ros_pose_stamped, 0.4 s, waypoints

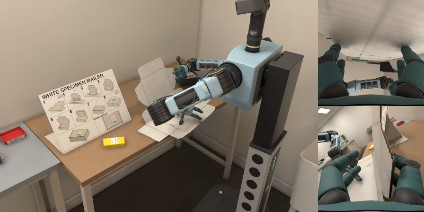R 540 -77 151, 2 100 -1, 87 -3 -49, 44, tips 19 -30 131, 19 30 131, -19 32 131, -19 -30 131. L 336 28 29, 15 -71 -69, 96 26 -5, 112, tips 16 66 130, 19 -66 131, -19 -66 131, -19 66 131. Base. Camera -428 1284 991, 52 -67 -53, -78 -62 1
right_pose: {position: {x: 0.5398, y: -0.0771, z: 0.1510}, orientation: {x: -0.618, y: -0.351, z: -0.362, w: 0.604}}
right_gripper: {position: 0.0440}
right_thumb: {thumb_x: 0.0186, thumb_y: -0.0302, thumb_z: 0.1306}
right_index: {index_x: 0.0186, index_y: 0.0300, index_z: 0.1312}
right_middle: {middle_x: -0.0186, middle_y: 0.0318, middle_z: 0.1311}
right_ring: {ring_x: -0.0186, ring_y: -0.0304, ring_z: 0.1309}
left_pose: {position: {x: 0.3356, y: 0.0279, z: 0.0286}, orientation: {x: 0.551, y: 0.736, z: -0.258, w: 0.297}}
left_gripper: {position: 0.1117}
left_thumb: {thumb_x: 0.0159, thumb_y: 0.0665, thumb_z: 0.1304}
left_index: {index_x: 0.0186, index_y: -0.0664, index_z: 0.1307}
left_middle: {middle_x: -0.0186, middle_y: -0.0660, middle_z: 0.1311}
left_ring: {ring_x: -0.0186, ring_y: 0.0661, ring_z: 0.1310}
base: {forward: 0.0000, left: 0.0000, turn_left: 0.000}

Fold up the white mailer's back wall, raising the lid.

right_pose: {position: {x: 0.4887, y: -0.0751, z: 0.1583}, orientation: {x: -0.528, y: -0.464, z: -0.433, w: 0.564}}
right_gripper: {position: 0.0494}
right_thumb: {thumb_x: 0.0186, thumb_y: -0.0335, thumb_z: 0.1306}
right_index: {index_x: 0.0186, index_y: 0.0331, index_z: 0.1311}
right_middle: {middle_x: -0.0186, middle_y: 0.0307, middle_z: 0.1300}
right_ring: {ring_x: -0.0186, ring_y: -0.0324, ring_z: 0.1309}
left_pose: {position: {x: 0.3347, y: 0.0269, z: 0.0228}, orientation: {x: 0.546, y: 0.739, z: -0.271, w: 0.287}}
left_thumb: {thumb_x: 0.0222, thumb_y: 0.0641, thumb_z: 0.1317}
left_index: {index_x: 0.0186, index_y: -0.0663, index_z: 0.1308}
left_middle: {middle_x: -0.0186, middle_y: -0.0661, middle_z: 0.1310}
base: {forward: 0.0001, left: 0.0002, turn_left: 0.000}
